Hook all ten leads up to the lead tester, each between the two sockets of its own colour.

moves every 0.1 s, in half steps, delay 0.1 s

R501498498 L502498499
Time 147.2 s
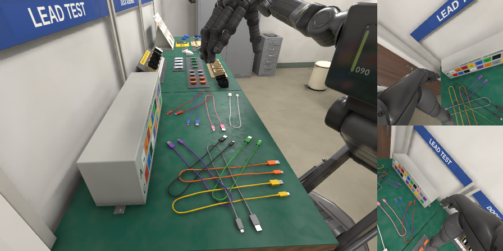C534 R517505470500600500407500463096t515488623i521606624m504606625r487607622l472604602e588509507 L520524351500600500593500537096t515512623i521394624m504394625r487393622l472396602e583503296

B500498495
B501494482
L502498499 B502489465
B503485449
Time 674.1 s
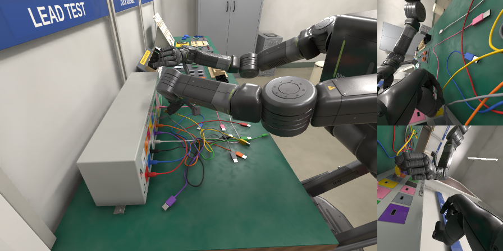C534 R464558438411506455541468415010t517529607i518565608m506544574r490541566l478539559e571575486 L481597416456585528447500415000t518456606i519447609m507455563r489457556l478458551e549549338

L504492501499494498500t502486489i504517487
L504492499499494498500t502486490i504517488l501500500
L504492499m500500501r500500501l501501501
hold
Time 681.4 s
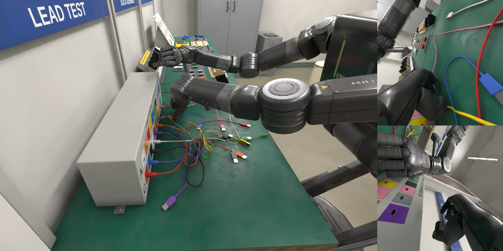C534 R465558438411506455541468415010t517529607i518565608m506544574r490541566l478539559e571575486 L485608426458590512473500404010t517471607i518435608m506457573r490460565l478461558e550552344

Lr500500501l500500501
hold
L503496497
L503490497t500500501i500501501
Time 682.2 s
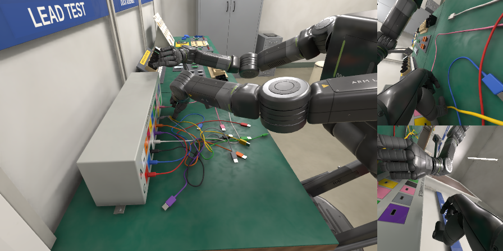C534 R464558438411506455541468415010t517529607i518565608m506544574r490541566l478539559e571575486 L485605426458590512473500404011t517472607i517434608m506457574r490460566l478461559e550551344

L515456489499490496500t500499500
L517458488501492496500
L514466490501494498500
L508482493499496498500
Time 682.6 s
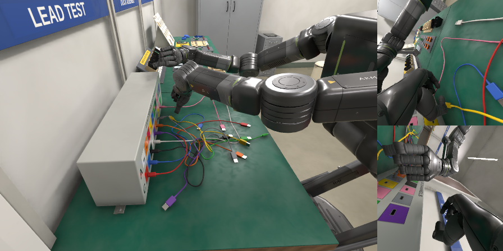C534 R464558438411506455541468415010t517529607i518565608m506544574r490541566l478539559e571575486 L487598424460591509479500402010t517471607i517435608m506457574r490460566l478461559e548546338

hold
hold
hold
hold
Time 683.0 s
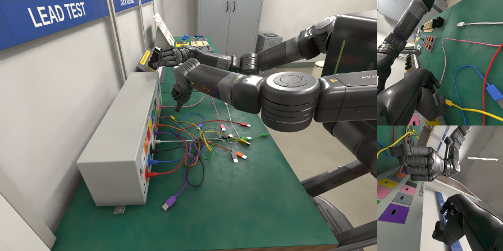C534 R464558438411506455541468415010t517529607i518565608m506544574r490541566l478539559e571575486 L487597424460591508480500402010t517471607i517435608m506457574r490460566l478461559e548545337

hold
hold
hold
hold
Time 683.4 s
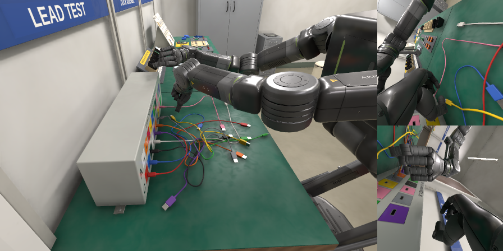C534 R464558438411506455541468415010t517529607i518565608m506544574r490541566l478539559e571575486 L488597424460591508480500402010t517471607i517435608m506457574r490460566l478461559e548545337

hold
hold
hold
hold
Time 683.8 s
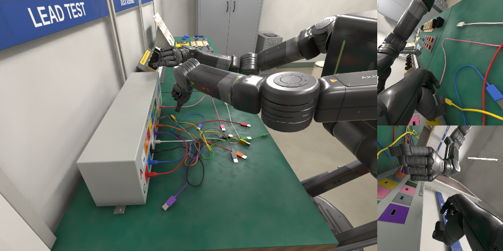C534 R464558438411506455541468415010t517529607i518565608m506544574r490541566l478539559e571575486 L488597424460591508480500402010t517471607i517435608m506457574r490460566l478461559e548545337

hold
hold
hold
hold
